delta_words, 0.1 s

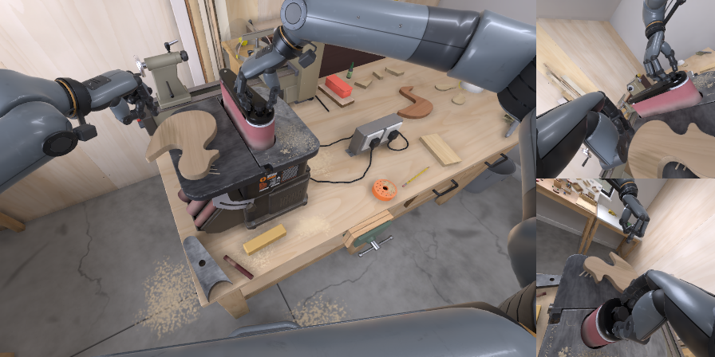R -23 369 488, 0 100 0, -99 0 12, 35, tips 16 21 123, 26 72 125, 6 73 124, -15 73 121. L -261 349 434, 20 91 37, -43 42 -80, 0, tips 23 -44 81, 24 -48 124, 6 -44 75, -13 -40 67. Base. Head -7 54. Camera 1581, 0 81 58, 100 0 0

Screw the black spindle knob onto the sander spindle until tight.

R right 1 away 1 ccw 26 open 1t500499500i500500500m500500500r500500500 L down 1 away 1t500500500i500501499m500500500r500500500 B500500500 E501500
